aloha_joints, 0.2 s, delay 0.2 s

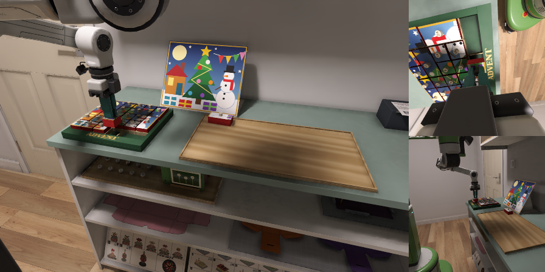R joints -107 90 113 119 -78 -70 75, 545 259 97, 0 0 -100, -100 -1 0, 12. Torso joints 455. Base. Camera -86 -238 467, 82 23 -52, 27 -96 0
[-1.862, 1.567, 1.974, 2.085, -1.362, -1.228, 1.306, 0.12, 0.455, 0.000, 0.000, 0.000]

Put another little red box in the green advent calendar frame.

[-1.852, 1.527, 2.012, 2.054, -1.316, -1.209, 1.307, 0.00, 0.455, 0.000, 0.000, 0.000]
